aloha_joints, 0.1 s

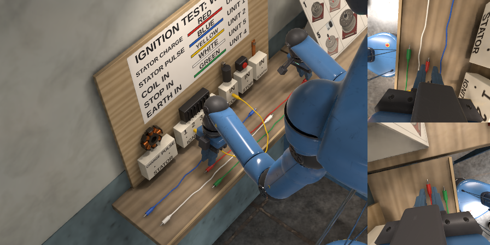R joints 16 15 84 -16 -95 74, 510 -400 900, -1 -28 -96, -100 3 0, 18. L joints -18 18 83 -14 -102 104, 531 122 914, 5 23 -97, 100 -3 4, 18. Torso joints 780. Base. Camera -299 869 2397, 51 -41 -75, -73 -67 -12
[-0.318, 0.307, 1.448, -0.244, -1.778, 1.818, 0.19, 0.275, 0.262, 1.459, -0.275, -1.651, 1.295, 0.19, 0.780, 0.000, 0.000, 0.000]

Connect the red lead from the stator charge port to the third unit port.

[-0.341, 0.342, 1.311, -0.270, -1.731, 1.842, 0.19, 0.277, 0.263, 1.424, -0.266, -1.620, 1.312, 0.19, 0.780, 0.000, 0.000, 0.000]
